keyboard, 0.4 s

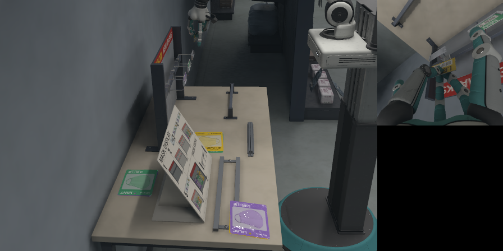R 5 639 2096, -19 97 17, -97 -22 12, 0, tips 0 -5 145, 90 -29 145, 6 8 147, -6 7 147, -96 -31 142. Base. Camera 1057, -2 48 88, 100 5 0

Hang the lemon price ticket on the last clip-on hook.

> a15 f42 w27 k2 q2 l2 x1
